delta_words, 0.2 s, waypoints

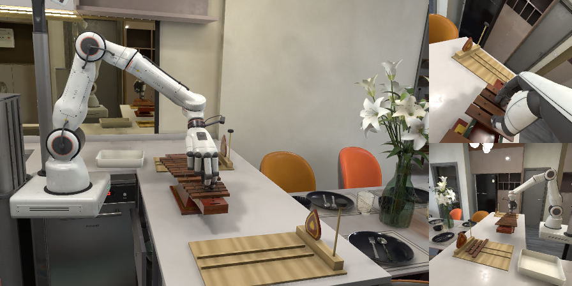R -9 444 1220, 1 100 -1, 29 -1 -96, 34, tips 22 39 176, 34 94 178, 9 94 178, -14 59 85, -31 57 77. Base. Camera 589, 1 24 97, 100 -5 0

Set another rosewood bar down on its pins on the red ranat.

R up 2 away 1 open 4t499495500i500501500m500500500r500500506l501500504 B500500500
